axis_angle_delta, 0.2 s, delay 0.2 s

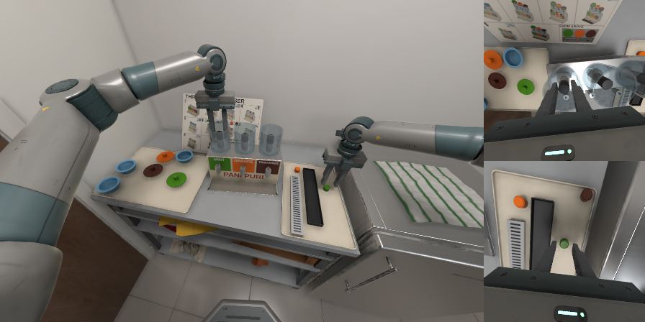R 599 -355 50, 0 0 -100, -16 -99 0, 41. L 684 110 224, 0 0 -100, 0 -100 0, 34. Base. Head 2 42. Camera 140 2 581, 74 3 -67, 4 -100 0

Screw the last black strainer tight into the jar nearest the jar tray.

right position: 0.0 0.0 0.0
left position: 0.0 0.0 0.0; rotation: 0.00 0.00 1.00 57.7
base: 0.0 0.0 0.0
